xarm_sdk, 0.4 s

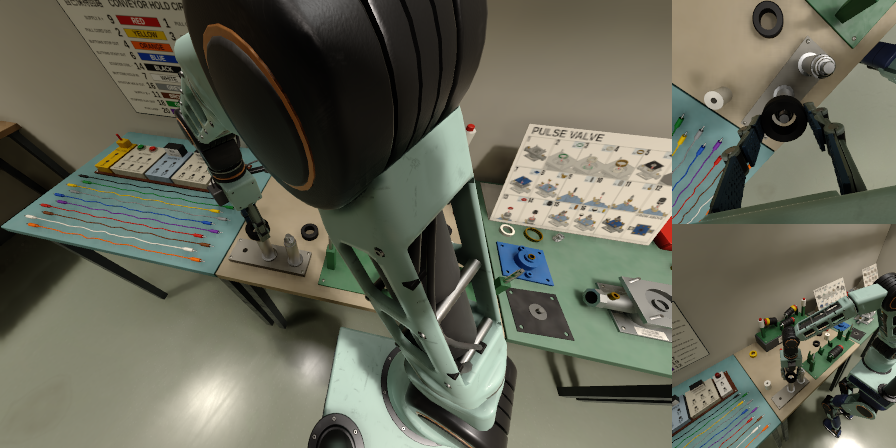R 288 428 177, 0 -1 -100, -59 -81 0, 58. Base. Camera -8 151 657, 58 13 -80, 21 -98 0
arm.set_servo_cartesian([288.1, 427.9, 176.6, 179.8, -0.3, -36.0])
arm.set_gripper_position(358)
base.move(0.0, 0.0, 0.0)

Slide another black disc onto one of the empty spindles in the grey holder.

arm.set_servo_cartesian([287.1, 428.5, 147.6, 180.0, -0.1, -36.0])
arm.set_gripper_position(303)
base.move(-0.1, 0.2, 0.0)
